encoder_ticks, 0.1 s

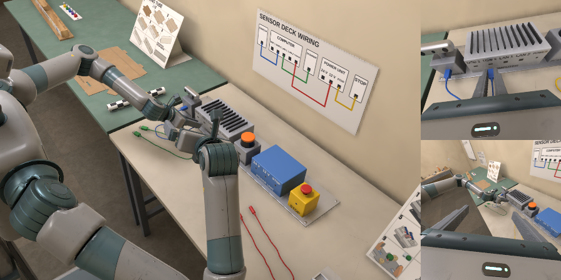R joints 43 54 -6 130 -72 75 18, 484 -190 434, 27 86 -44, 79 -46 -40, 128. L joints 76 38 -106 102 19 -61 -86, 754 200 63, 76 0 -65, 1 -100 0, 16. Torso joints 742. Base. Camera 84 -841 1100, 43 60 -68, 81 -58 -1
2540,2662,1979,3531,1231,2905,2249,128,2917,2481,838,3214,2259,1354,1075,16,742,0,0,2048

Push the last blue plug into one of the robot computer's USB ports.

2540,2661,1979,3530,1231,2905,2249,128,2918,2478,838,3209,2260,1357,1074,0,742,0,0,2048
